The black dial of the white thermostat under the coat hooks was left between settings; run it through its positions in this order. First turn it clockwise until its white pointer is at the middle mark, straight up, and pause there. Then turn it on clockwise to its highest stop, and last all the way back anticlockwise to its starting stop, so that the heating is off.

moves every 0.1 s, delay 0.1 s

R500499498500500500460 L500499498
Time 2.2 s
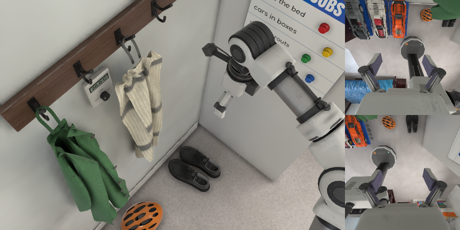C563 R536679355500600500567500574096e581648293 L399712241500600500567500574096e457648188

R494501500500501501460
R484504502501502503460
R471510505503502506462
R458515507505502509500
R451519507506502511500
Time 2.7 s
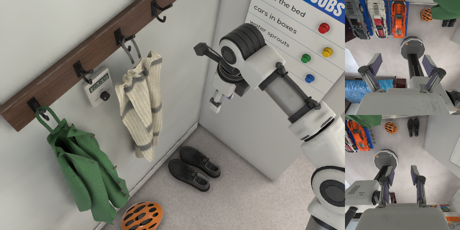C563 R528682357495600502568502573042e578648294 L399712241500600500567500574096e457648189

R450522505507502511500
R451523502509502512500 L501500498
R451524499510502513500
R452524496511501515500
R452524493511501515500
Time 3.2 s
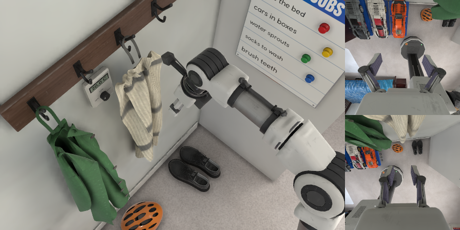C563 R502695359476596516570505571042e569647292 L399712241500600500567500574096e457648188

R454524491512501516500
R458523489512502516500
R462522488512502517500
R465520487512502516500
R470518487512503516500
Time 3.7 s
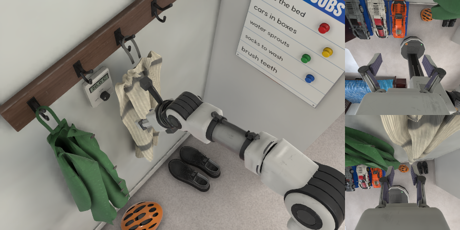C563 R480707355454581536570509570042e563644285 L398712241500600500567500574096e457648188

R474515487511503516500
R479512488511503516500
R483510489512504515500
R486508491512505515500
R489506493512505514500
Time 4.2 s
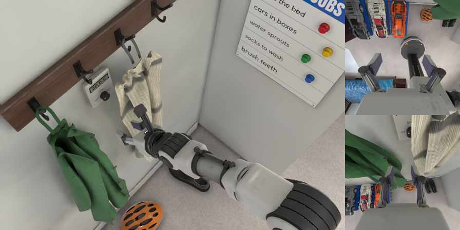C563 R467714349438558554572514568042e554643276 L399712241500600500567500574096e457648188

R492503495512505514500
R493501495513505514500
R494499496513506514500
R494498496513506513500
R493497496513505512500
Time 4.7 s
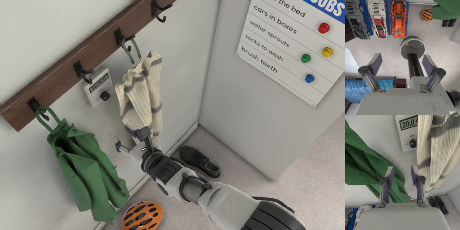C563 R463715347434528570575517564042e540645269 L398712241500600500567500574096e457648188

R492496496514505512500
R493496496513504511500
R495497496510503508500
R497497497507502505500
R500498498
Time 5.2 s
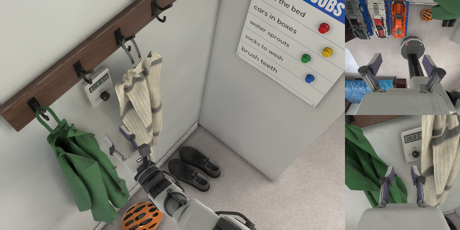C563 R459714345437502577576517562042e525651264 L398712241500600500567500574096e457648188

hold
hold
hold
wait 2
R502499499
hold
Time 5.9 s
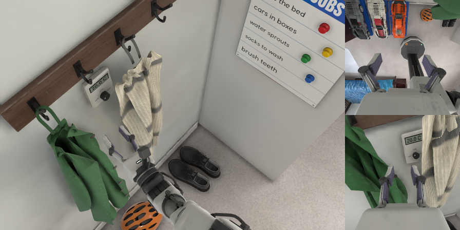C563 R459714345437500578576517562042e523652264 L398712241500600500567500574096e457648188

R502498499
hold
hold
R500500501
R496502507500498500500
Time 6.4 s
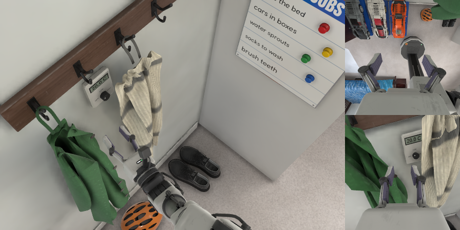C563 R459714345437500578576517562042e523652264 L398712241500600500567500574096e457648188

R491505515500496500500
R486508523500493500500
R484509528500492500500
R483509530500492501500
R485508528500492501500
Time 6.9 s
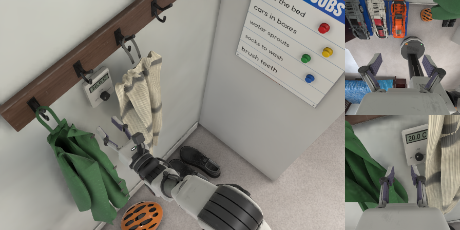C563 R451718357429500571569517570043e526657284 L398712241500600500567500574096e457648188

R489505525500494500500
R495501522
R501499520
R505499519
R509498517
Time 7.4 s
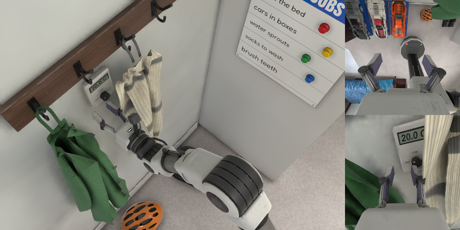C563 R448720368425500567566517573042e529661295 L398712241500600500567500574096e457648188

R510499516
R510499514
R508499511
R503498509
R499498508
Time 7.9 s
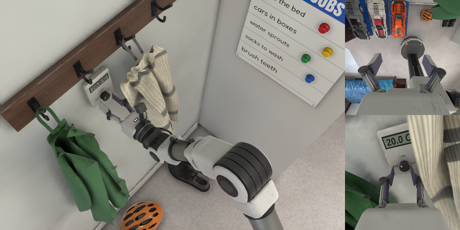C563 R452720376426500567566517573042e535663303 L398712241500600500567500574096e457648188

R496499506
R496499504
R496499503
R498499501
R499499500 L501499499
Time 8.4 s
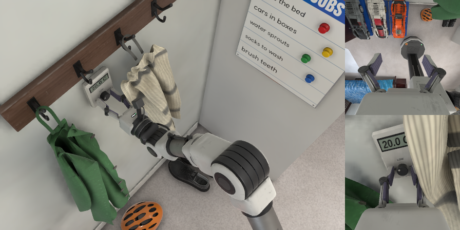C563 R450719379426500567566517573042e534664305 L398712241500600500567500574096e457648188

hold
hold
hold
R501499499500500500482
hold
hold
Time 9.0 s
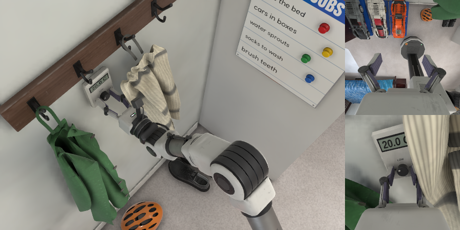C563 R450719379426500567566517573035e534665305 L398712241500600500567500574096e457648188

hold
hold
R501499499500500500495
R501499499497500503500
R501499499492500508500
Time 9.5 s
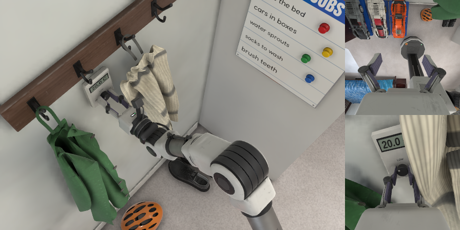C563 R450719379426500567566518573028e534665305 L398712241500600500567500574096e457648188

R501499499484500515500
R501499499476500522500
R501499499471500526500
R501499499470500527500
R501499499473500524500
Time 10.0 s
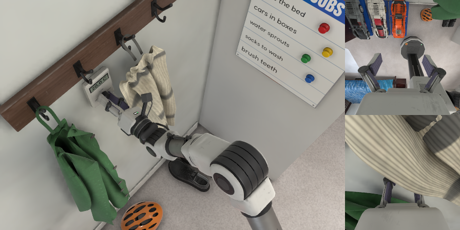C563 R450719379426500567552563558028e534665305 L398712241500600500567500574096e457648188

R501499499479500519500
R501499499487500512500
R501499499494500506500
hold
hold
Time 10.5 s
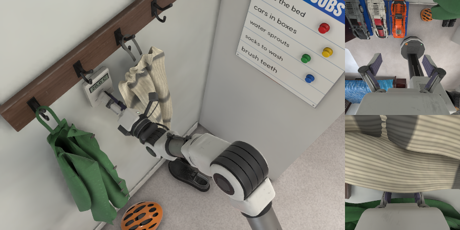C563 R450719379426500567534586538028e534664304 L398712241500600500567500574096e457648188

hold
hold
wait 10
R501500499493499507500
R501500499484499515500
R501500499473500525500
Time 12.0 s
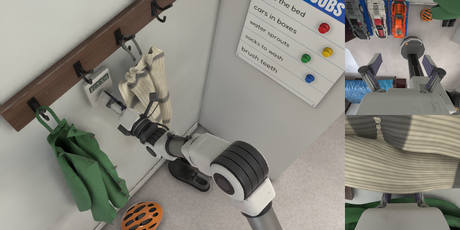C563 R450719379426500567529590532028e534665304 L398712241500600500567500574096e457648188

R501500499465500532500
R501500499460500536500
R501500499460500536500
R501500499460500536500
R501500499461500535500
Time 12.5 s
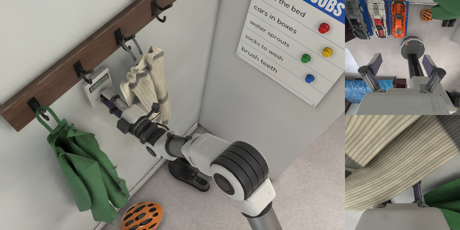C563 R450719379426500567473592471028e534665304 L398712241500600500567500574096e457648188

R501500499468500529500
R501501499476500522500
R501501499483500516500
R501501499487500512500
R501501499491500508500
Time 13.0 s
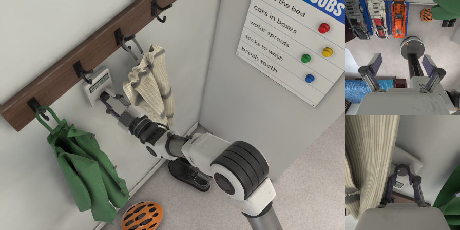C563 R450719379426500567443552436028e534665305 L398712241500600500567500574096e457648188

R501501499493500506500
hold
hold
hold
R501500499507500493500
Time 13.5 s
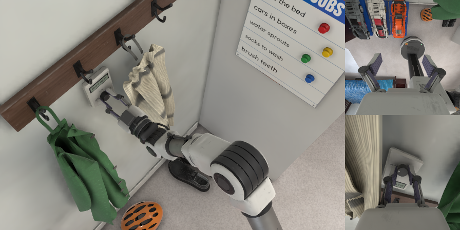C563 R450719379426499567439542433028e534665305 L398712241500600500567500574096e457648188

R501500499516500485500
R501500499528500475500
R501500499536500467500
R501500499540500463500
R500500499541500462500
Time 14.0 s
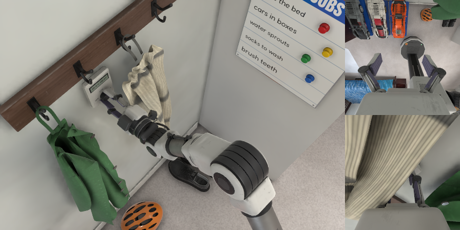C563 R450719379426499567464584461028e534665305 L398712241500600500567500574096e457648188

R501500499541500463500
R501500499541500463500
R501500499541500463500
R501500499541500463500
R501500499541500462500
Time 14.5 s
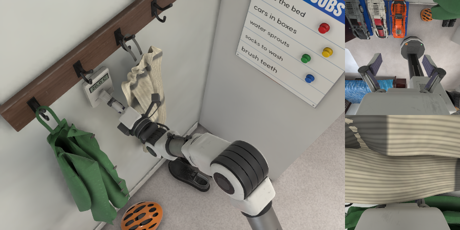C563 R450719379426499567527591531028e534665305 L398712241500600500567500574096e457648188

R501500499541500463500
R501500499541501462500
R500500499541501462500
R500500499541501462500
R501500499539500464500
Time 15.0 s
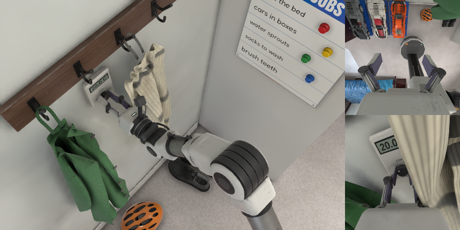C563 R450719379426499567566517573028e534665305 L399712241500600500567500574096e457648188

R501500499533500470500
R500499499524500476500
R500499499516500482500
R500499499511500486500
R500499499508499490500
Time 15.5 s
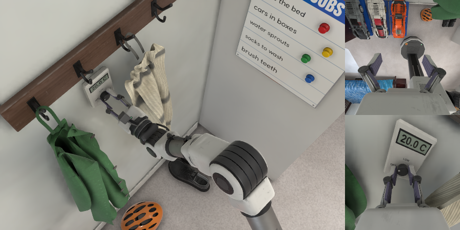C563 R450720379426498567561456566028e533665305 L399712241500600500567500574096e457648188

R500498498506499493500
hold
R500498498501499497500
hold
hold
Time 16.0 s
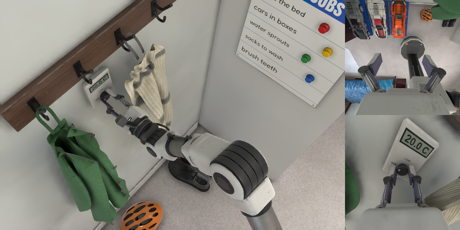C563 R450720379426499567557447562028e533665305 L399712241500600500567500574096e457648188

hold
R500498498500499499514
hold
hold
hold
R503499497
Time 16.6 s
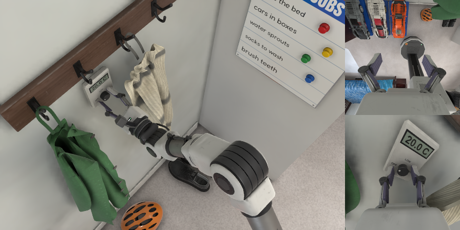C563 R450719379426500567557446562042e534665305 L398712241500600500567500574096e457648188

R506499494
R508500491
R509499489
R505499487499500501500
R500499485498500502500
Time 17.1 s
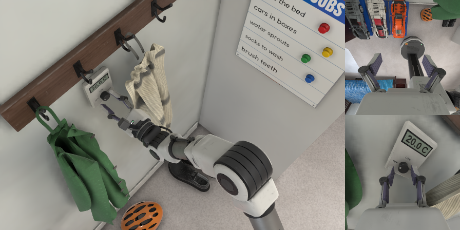C563 R452719376426500567556446563042e535663303 L398712241500600500567500574096e457648188

R495500483498500502500
R492499482498500502500
R491499481498500502500
R494498480498500502500
R499498478498500502500
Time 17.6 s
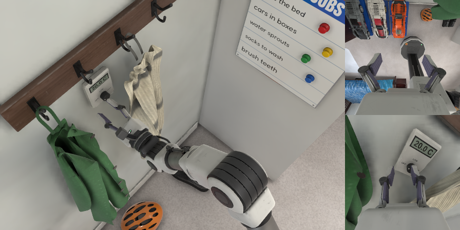C563 R450720368426500567558450564042e531661296 L398712241500600500567500574096e457648188

R507499477498500502500
R516499475498500502500
R525499473498500502500
R532499470498499502500
R535499469498499502500
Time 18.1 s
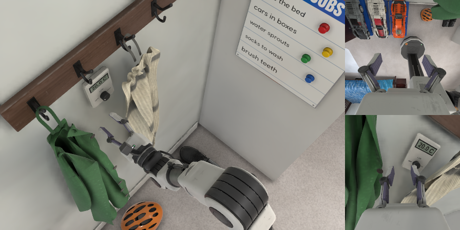C563 R455719356426500567560455566042e530656287 L398712241500600500567500574096e457648188

R533500471
R526500477
R517500485
R508499493
hold
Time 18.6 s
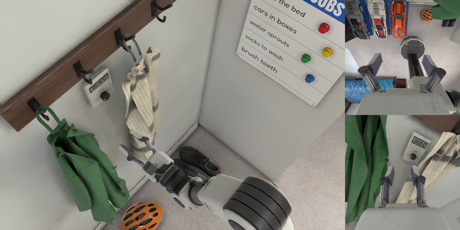C563 R469719343425500567560457567042e537650281 L398712241500600500567500574096e457648189

hold
R501500499
hold
hold
hold
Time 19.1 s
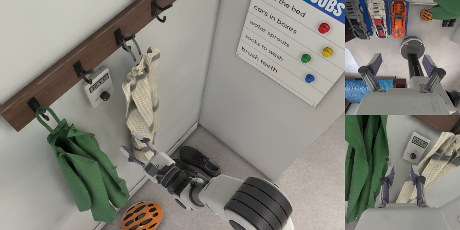C563 R469719343425500567560457567042e537650281 L398712241500600500567500574096e457648189

hold
hold
hold
hold
hold
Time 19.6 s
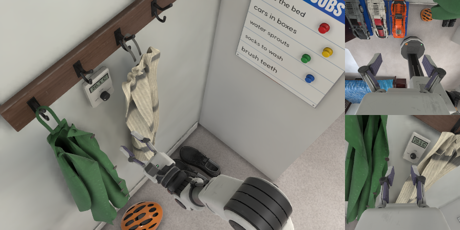C563 R469720343425500567560457567042e537650281 L398712241500600500567500574096e457648189

hold
hold
hold
hold
hold
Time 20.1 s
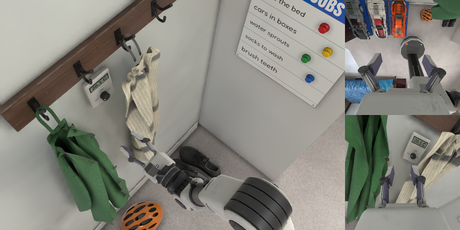C563 R469720343425500567560457567042e537650281 L398712241500600500567500574096e457648189

done
